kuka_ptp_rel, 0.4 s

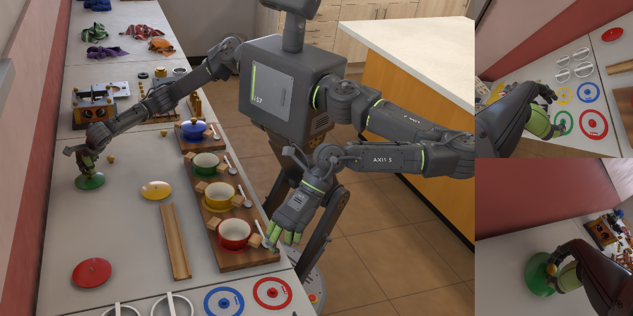R joints 38 39 -37 75 14 -100 100, 512 -444 44, -1 1 -100, 4 -100 -1, 22, tips 14 28 124, 24 65 125, 6 65 125, -10 43 56, -22 41 51. L joints 70 91 -72 134 60 -63 51, 387 336 230, 0 1 -100, -100 0 0, 52, tips 15 -13 124, 24 -81 126, 6 -80 125, -10 -40 66, -22 -39 60. Torso joints 458. Base. Camera 969 758 936, -58 -59 -56, -73 68 4

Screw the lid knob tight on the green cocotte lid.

R: PTP_REL {A1 -7.57, A2 11.22, A3 -0.89, A4 12.63, A5 6.34, A6 19.57, A7 -20.73}
R: GRIP(35.6)
R: SET_thumb({thumb_x -0.2, thumb_y -6.9, thumb_z 0.1})
R: SET_index({index_x 0.1, index_y 7.2, index_z 0.1})
R: SET_middle({middle_x -0.1, middle_y 7.9, middle_z 0.1})
R: SET_ring({ring_x 0.2, ring_y -1.3, ring_z 4.3})
R: SET_little({little_x 0.2, little_y -1.1, little_z 4.3})
L: PTP_REL {A1 0.00, A2 0.13, A3 0.00, A4 0.13, A5 -0.01, A6 0.05, A7 0.04}
